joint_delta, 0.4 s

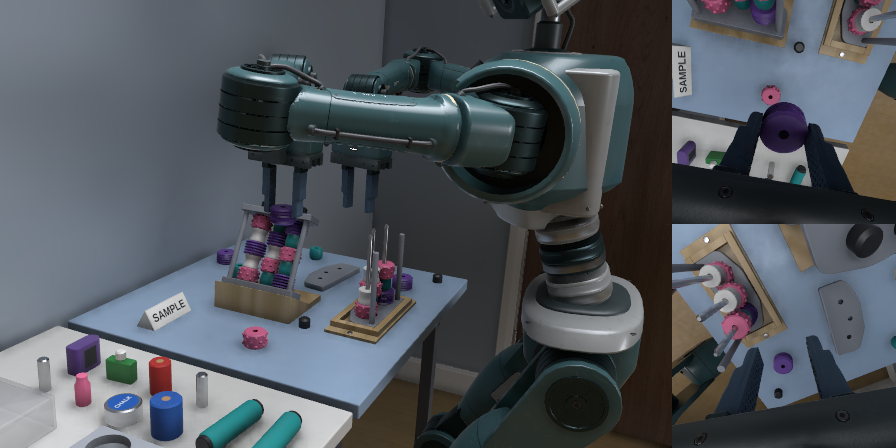R joints 99 34 -97 123 -85 84 17, 343 -85 196, 0 0 -100, 95 -32 -1, 42. L joints 97 41 -89 116 -84 93 -20, 395 135 232, 2 1 -100, -100 9 -1, 41. Torso joints 379. Base. Camera -58 1092 510, 34 -90 -28, -93 -36 4

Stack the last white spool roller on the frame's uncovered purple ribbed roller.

R461532452340461460459500 L511443499550516489607486 B500500500
